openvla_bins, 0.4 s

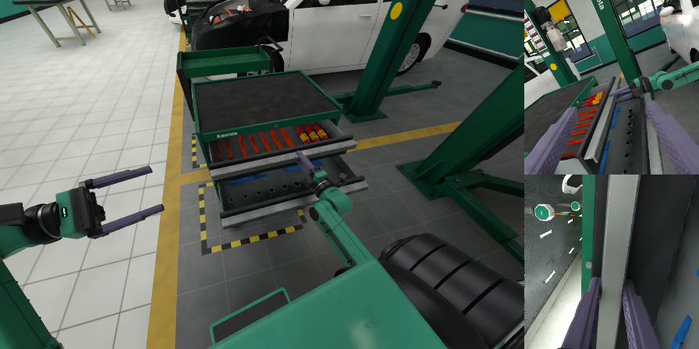R 139 -66 679, -40 -70 59, 0 64 77, 24. L -230 31 369, 87 -33 37, 45 85 -29, 80. Camera 1327, 0 -64 -77

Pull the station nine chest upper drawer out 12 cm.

128 129 128 129 127 128 168 128 128 128 128 128 128 255
